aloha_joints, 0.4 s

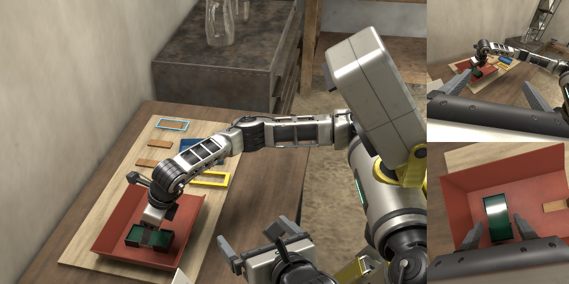R joints 84 8 -73 64 -122 94 65, 600 -46 68, 35 -9 -93, -24 -97 0, 67. L joints 46 51 11 125 -67 84 -4, 349 187 315, 38 -87 -31, -92 -39 -3, 110. Torso joints 334. Base. Camera 367 736 960, 6 -78 -62, -100 -3 -6
[0.804, 0.897, 0.190, 2.189, -1.176, 1.460, -0.077, 1.00, 1.474, 0.137, -1.268, 1.117, -2.128, 1.643, 1.134, 0.61, 0.334, 0.000, 0.000, 0.000]

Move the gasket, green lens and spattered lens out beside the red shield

[0.804, 0.897, 0.190, 2.189, -1.176, 1.459, -0.077, 1.00, 1.438, 0.133, -1.284, 1.074, -2.147, 1.585, 1.123, 0.56, 0.334, 0.000, 0.000, 0.000]
